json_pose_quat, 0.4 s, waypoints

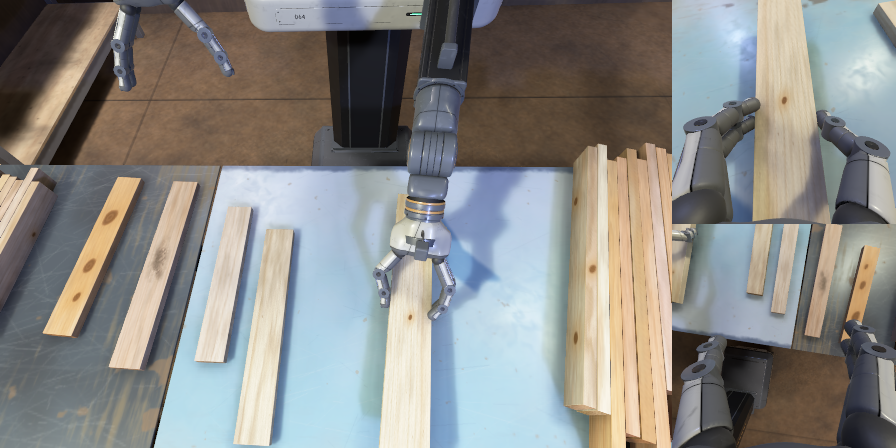R 513 -300 289, 40 6 -91, 20 -98 3, 126, tips 0 -75 146, 12 74 147, -12 74 147. L 787 66 51, 72 -7 -69, -18 -98 -10, 61, tips 0 43 145, 12 -34 147, -12 -38 147. Camera 961 -24 637, -48 -6 -87, -4 100 -5
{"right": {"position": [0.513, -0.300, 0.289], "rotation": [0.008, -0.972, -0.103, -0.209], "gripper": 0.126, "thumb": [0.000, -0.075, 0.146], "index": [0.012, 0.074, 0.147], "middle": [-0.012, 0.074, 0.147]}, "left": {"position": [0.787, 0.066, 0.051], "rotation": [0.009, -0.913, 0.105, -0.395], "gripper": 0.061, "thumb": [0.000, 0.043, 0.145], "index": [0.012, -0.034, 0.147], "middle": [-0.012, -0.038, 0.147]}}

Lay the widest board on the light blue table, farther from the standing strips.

{"right": {"rotation": [0.008, -0.972, -0.103, -0.210]}, "left": {"position": [0.719, 0.022, 0.046], "rotation": [0.028, -0.916, 0.063, -0.396], "gripper": 0.046, "thumb": [0.000, 0.036, 0.145], "index": [0.012, -0.031, 0.146], "middle": [-0.012, -0.031, 0.147]}}
